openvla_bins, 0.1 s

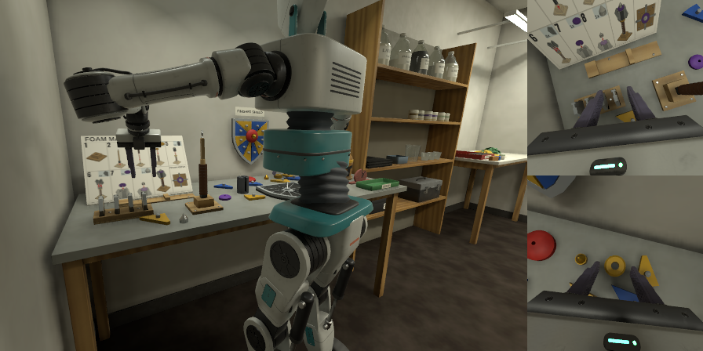R 100 -20 1540, -29 80 53, 80 -10 59, 73. L -435 -8 885, -17 82 55, 93 -5 36, 56. Base. Camera 1100, 3 -98 -21

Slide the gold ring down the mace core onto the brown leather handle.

127 133 131 128 128 128 144 128 128 128 128 128 128 112 128 128 128
